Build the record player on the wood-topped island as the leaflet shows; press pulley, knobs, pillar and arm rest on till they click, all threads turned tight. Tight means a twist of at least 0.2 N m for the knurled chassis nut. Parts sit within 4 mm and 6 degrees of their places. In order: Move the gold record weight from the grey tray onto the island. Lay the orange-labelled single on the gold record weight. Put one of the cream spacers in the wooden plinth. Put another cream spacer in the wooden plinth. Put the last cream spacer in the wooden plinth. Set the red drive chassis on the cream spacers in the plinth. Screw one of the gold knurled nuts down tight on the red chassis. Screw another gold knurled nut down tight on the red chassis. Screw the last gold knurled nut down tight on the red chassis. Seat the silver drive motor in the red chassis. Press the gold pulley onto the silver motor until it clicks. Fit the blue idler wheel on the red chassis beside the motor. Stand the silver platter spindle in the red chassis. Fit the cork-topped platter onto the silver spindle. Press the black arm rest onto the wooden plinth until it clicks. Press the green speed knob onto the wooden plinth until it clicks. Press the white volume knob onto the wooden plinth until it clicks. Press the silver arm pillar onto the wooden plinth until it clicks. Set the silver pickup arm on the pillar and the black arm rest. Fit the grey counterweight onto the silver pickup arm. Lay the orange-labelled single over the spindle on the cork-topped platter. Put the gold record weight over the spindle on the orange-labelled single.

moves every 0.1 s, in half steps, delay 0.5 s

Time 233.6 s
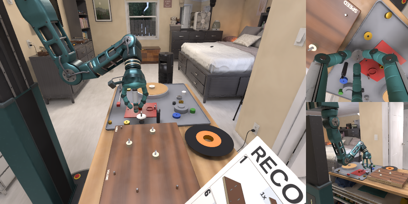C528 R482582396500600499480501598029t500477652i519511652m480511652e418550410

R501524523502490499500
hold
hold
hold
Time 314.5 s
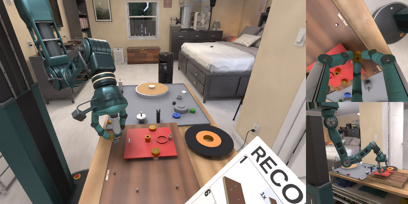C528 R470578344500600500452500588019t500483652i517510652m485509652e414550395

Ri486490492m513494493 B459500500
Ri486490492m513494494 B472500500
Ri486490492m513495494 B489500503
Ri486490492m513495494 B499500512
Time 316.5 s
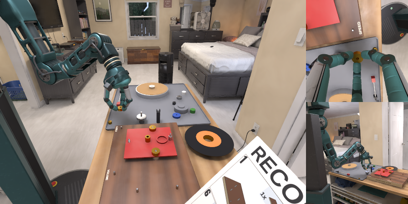C528 R467578388500600500420500560019t500482652i516510652m485509652e395550411

Rt501509496i485490492m513496494 B533500499
R496498498t501509496i485490492m513496494 B516500500
Rt501509496i485490492m513496494
Rt501509496i485490492m513496494
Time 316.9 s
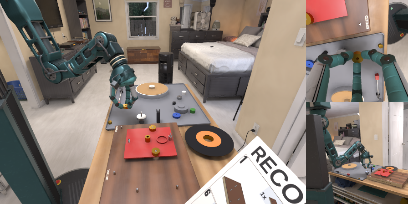C528 R472578390501600500420501560019t500482652i516510652m485509652e401550415

Rt501509496i485490492m513496494
Rt501509496i485490491m513496494
Rt501509496i485490491m513496494
Rt501509496i485490491m513496494
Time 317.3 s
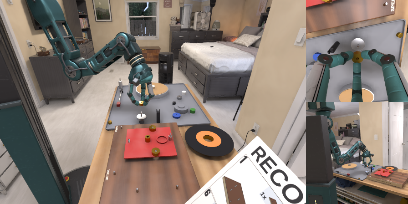C528 R487579399499600499420500560019t500482652i516510652m485509652e413550421

Rt501509496i485490492m513496494
Rt501509496i485490492m513496494
Rt501509496i485490492m513496495
Rt501509496i485490491m513496494
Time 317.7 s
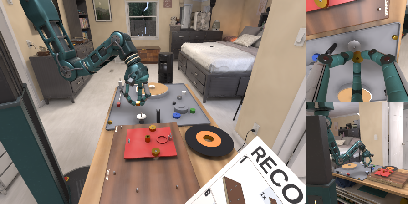C528 R485578397500600500420500560019t500482652i516509652m485509652e413550421

R502498489500504500500t501509496i485490491m513496494
R499494462500510500500t501509496i485490491m513496494
R493488428500520500500t501509496i485490492m513496494
R487484398500528500500t501509496i485490492m513496494
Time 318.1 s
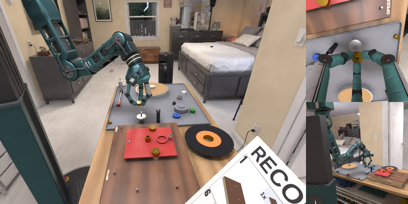C528 R485578397500600500420500560019t500482652i516509652m485509652e413550421

R485484380500532500500t501509496i485490492m513497494
R486490375500532500500t501509496i485490491m513497494
R487498381498532501500t501509496i485490491m513497494
R488504392498530501500t501509496i485490491m513497494
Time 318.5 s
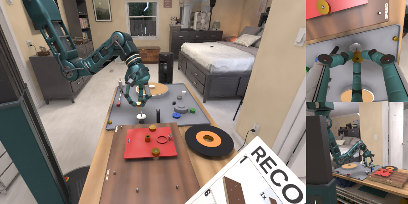C528 R485577393500600500423500563019t500482652i516509652m485509652e414550420

R489510416498524501500t501509496i485490491m513497494
R491516441497516499500t501509496i485490491m513497494
R495516467497510499500t501509496i485490491m513497494
R497510485t501509496i485490491m513497494
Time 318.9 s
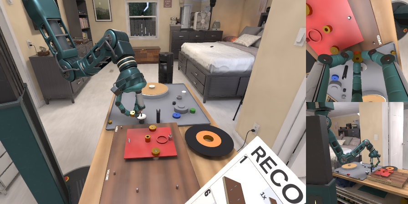C528 R481575368500600501439500579019t500482652i516509652m485509652e418547412

Rt501509496i485490491m513497494
Rt501509496i485490491m513497494
Rt501509496i485490491m513497494
Rt501509496i485489491m512497494
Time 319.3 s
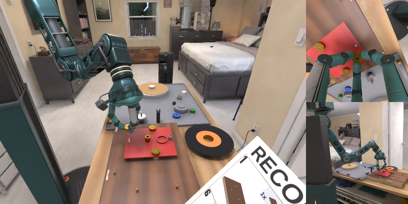C528 R479578352500600500452500587019t500482652i516509652m485509652e421544404

Rt501509496i485489491m512497494
R500502500t501509496i485489492m512497495
R500506500t501509496i485489492m512497495
R500510500t501509496i485489491m512497495
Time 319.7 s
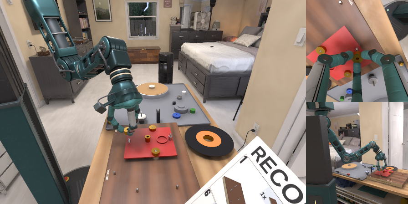C528 R479578351500600500453500588019t500482652i516509652m485509652e421544404

R500512500t501509496i485489491m513497495
R500512500t501509496i485489491m513497495
R500512500t501509496i485489491m513497495
R501512502t501509496i485489491m513497494
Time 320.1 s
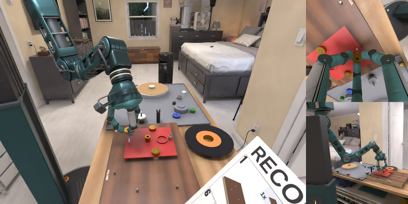C528 R479579351500600499453500588020t500482652i516509652m485509652e421544404

R501512502t501509496i485489491m513497494
R500512500t501509496i485489491m513498494
R500512500t501509496i485489491m512498495
R500512500t501509496i485489491m512498495
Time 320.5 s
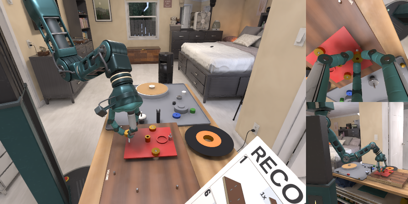C528 R479581351500600500453500588020t500482652i516509652m485509652e420544404

R500512500t501509496i485489491m512498495
R500512500t501509496i485489491m512498495
R500510500t501509496i485489491m512498495
R500510500t501509496i485489491m512498495
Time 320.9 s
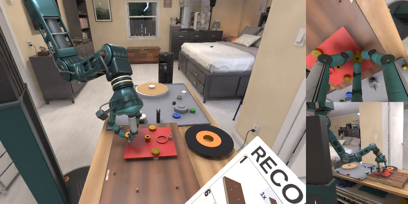C528 R479584351500600500453500588019t500482652i516509652m485509652e420545404

R500508500t501509496i485489491m512498495
Rt501509496i485489491m512498495
Rt501509496i485489491m512498495
Rt501509496i485489491m512498495
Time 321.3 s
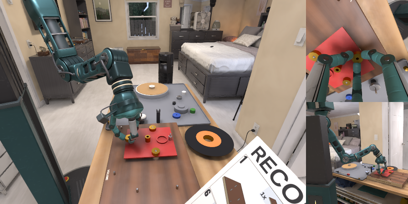C528 R480586351500600500453500588020t500482652i516509652m485509652e420545405

Rt501508497i487491493m510498496
Rt500503499i495496498m505499499
R500500500500502500500t500499500i501500500m499500500
Rt500499500
R500502500500500500500t500498500i501501500m498501500
R504502499500498500500t500498500i501501500m498501500
R512502499t500497500i502501500m497501500
R521500513t500498500
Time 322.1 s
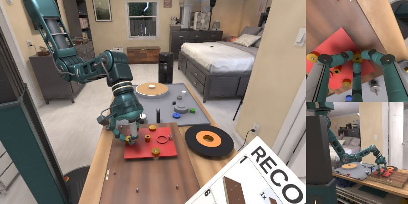C528 R480587351500600499453500588020t500482652i517510652m485509652e419545405

R526500531502500499500i500500499
R512500535
R492500527i495497498
R474502501
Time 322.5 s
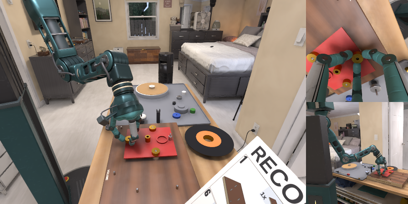C528 R480588351500600500453500588025t500480652i519511653m483510653e419545405

R472500476m499500500
R462498472t500499500
R447500482t500502499
R455502487
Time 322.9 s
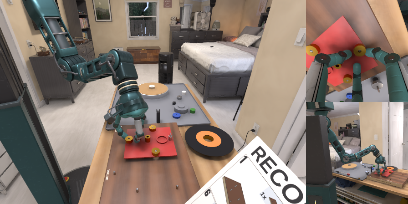C528 R483587355500600500453500588031t500478652i523513653m481511653e421545406

R478502478t500507498
R514498481t500503499
R538500489t500501500
R547502483t500499500
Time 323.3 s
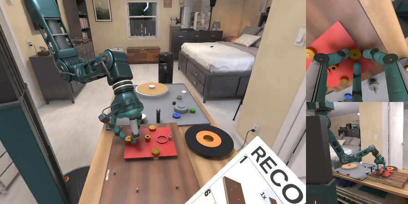C528 R480587354501600500452500588031t500475653i520512652m481511653e417546406

R539500462
R532500469
R527500494m505497498
R511498524m502499499
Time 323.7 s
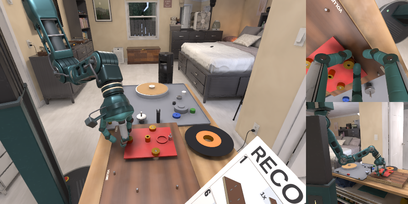C528 R473588350500600501453500588029t500478652i520512652m480511653e416546405

R489498541
R492500549
R513502552
R512500543
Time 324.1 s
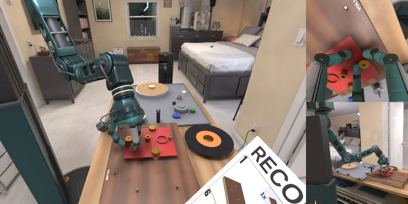C528 R481588345500600501453499588031t500477652i520512652m478512653e422543401

R493500529i494497498
R476502500i497498499
R471500471i499500500m499500500
R461500471
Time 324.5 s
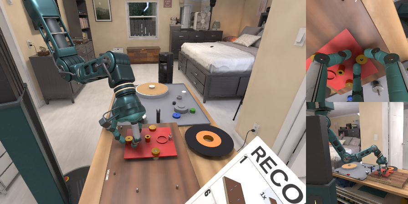C528 R481588350500600500453500588032t500477652i523513653m480511652e421544404

R448500484t500501500
R458502487t500504499
R479502480
R514500481
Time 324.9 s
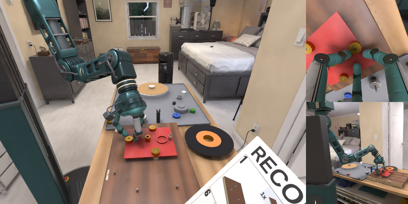C528 R482588357500600500453500588029t500477652i520512652m480511652e419546407

R538500489
R545500482
R539500462m502499500
R530500470
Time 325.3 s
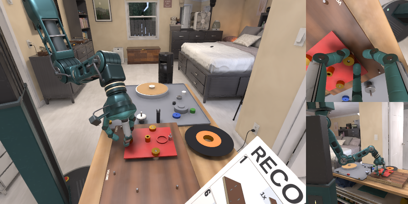C528 R473588352500600501453500588031t500475653i520511652m480512652e415547407

R527500494m506497499
R511498524m502499499
R491498540
R495500549
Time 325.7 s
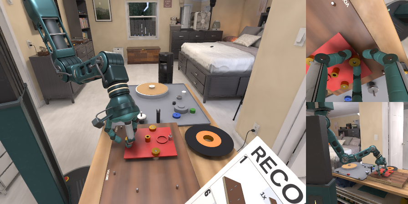C528 R478588349500600501452499588033t500477652i520511652m476514653e419545404

R513502552m499500500
R512500543
R492500527i494496498
R476502500
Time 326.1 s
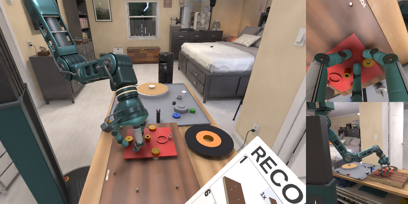C528 R483588346500600500453500588029t500477652i520512652m480511652e423543401

R471500474i499499499
R461500471t500499500i501500500
R449502486
R477502494t500504499
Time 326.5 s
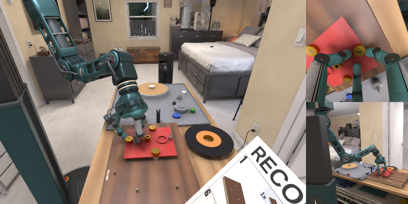C528 R483588355500600500453500588032t500477652i523513653m480511652e421545406

R519500492t500506498
R535500491t500506498
R524500496t500504499
Rt500501500
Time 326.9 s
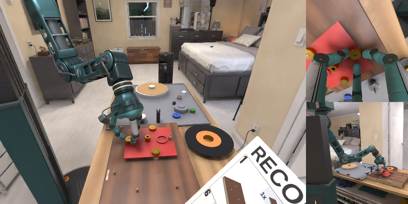C528 R480588354501600500452500588031t500474653i519511652m480512652e417546406

Rt500499501
Rt500498501
hold
hold
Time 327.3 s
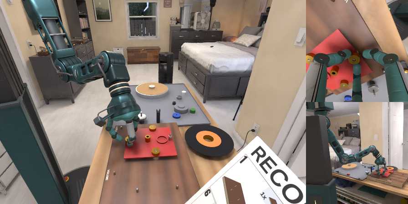C528 R478588351500600500453500588030t500477652i520512652m480512652e419545405

R500500500
hold
hold
R496498493
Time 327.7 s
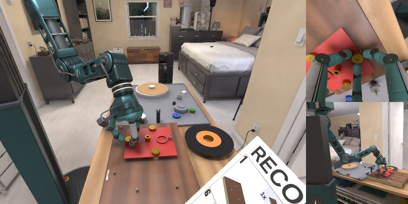C528 R479588351500600500453500588029t500478652i520512652m480512652e419545405

R493498486
R503498472
R516500463
R527500475498500501500
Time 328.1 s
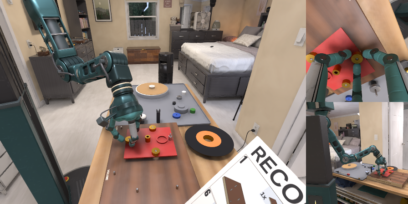C528 R479588351500600500453500588030t500477653i520512652m480512652e419545405

R526502499m506497499
R508500526m503499500
R489500541m501500500
R496500551
